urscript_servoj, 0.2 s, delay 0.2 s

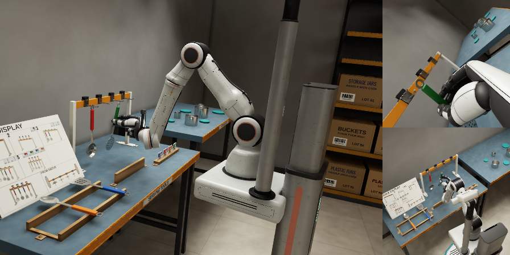R joints -5 39 122 61 -88 104, 757 -53 221, 99 15 -1, 15 -99 0, 11, tips 21 48 176, 33 81 178, 8 81 177, -14 61 80, -31 59 72. Torso joints 502. Base. Camera -292 1181 595, 44 -87 -23, -87 -47 10
servoj([-0.0922, 0.6779, 2.1311, 1.0602, -1.5310, 1.8220])
rq_move(234)
set_thumb([0.021, 0.048, 0.176])
set_index([0.033, 0.081, 0.178])
set_middle([0.008, 0.081, 0.177])
set_ring([-0.014, 0.061, 0.080])
set_little([-0.031, 0.059, 0.072])
set_torso([0.502])
set_base([0.000, 0.000, 0.0000])

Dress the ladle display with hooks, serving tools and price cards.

servoj([-0.0938, 0.6654, 2.1252, 1.0538, -1.4936, 1.7838])
rq_move(255)
set_thumb([0.026, 0.086, 0.160])
set_index([0.030, 0.061, 0.170])
set_middle([0.008, 0.063, 0.168])
set_ring([-0.015, 0.061, 0.079])
set_little([-0.030, 0.059, 0.072])
